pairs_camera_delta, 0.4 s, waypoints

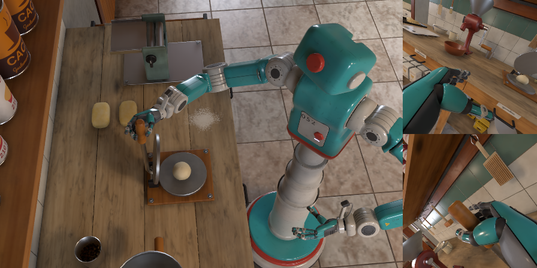R -153 -2 1133, 1 73 -68, -100 -3 -5, 30, tips 10 16 82, 14 67 82, 2 43 83, -8 45 81, -18 45 72. L 274 232 1210, -77 -35 54, 60 -69 41, 63, tips 10 8 81, 14 -69 82, 3 -70 83, -8 -70 80, -19 -69 68. Camera 1221, -2 -54 -84

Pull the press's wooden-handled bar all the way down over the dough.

R: position x=+38 y=+0 z=+4 rotation rx=+0.9 ry=-9.3 rz=+2.1 grip=-9 thumb thumb_x=+0 thumb_y=+6 thumb_z=+0 index index_x=+0 index_y=+0 index_z=+0 middle middle_x=+0 middle_y=-8 middle_z=+0 ring ring_x=+0 ring_y=-10 ring_z=+0 little little_x=+0 little_y=+0 little_z=-1 | L: rotation rx=+0.1 ry=+0.0 rz=+0.0
